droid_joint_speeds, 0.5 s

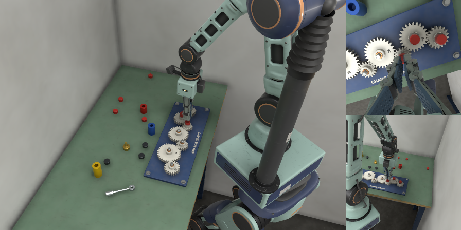R joints -15 7 6 140 -2 33 -10, 311 108 85, 1 0 -100, 54 -84 0, 6. Torso joints 362. Camera -399 715 992, 57 -43 -70, -59 -81 2

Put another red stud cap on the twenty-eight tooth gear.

[0.14, 0.21, -0.14, -0.43, 0.05, 0.10, 0.11, 0.77, 0.000]
